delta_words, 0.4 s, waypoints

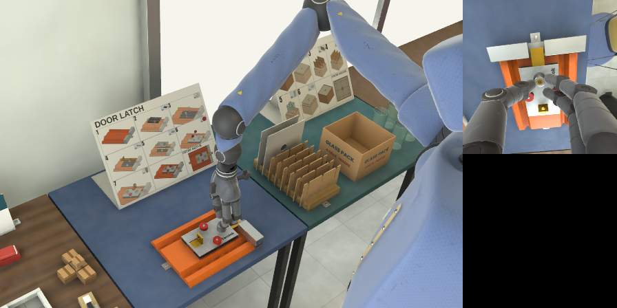R 58 1197 1143, 0 100 0, 49 -1 -87, 13, tips 0 -19 177, 15 17 178, -15 17 178. Base. Camera 1283, 4 64 77, 100 -7 0

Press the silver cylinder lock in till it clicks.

R down 1 close 13t500508500i500491500m500491500 B500500500
